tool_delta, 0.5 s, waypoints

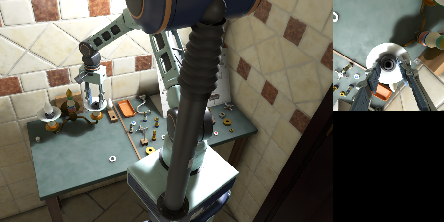R -242 888 1023, 0 100 0, -96 0 27, 42. Base. Camera 1049, 6 67 74, 100 -9 0

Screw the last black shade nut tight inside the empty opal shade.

R500500500500500384500 B500500500
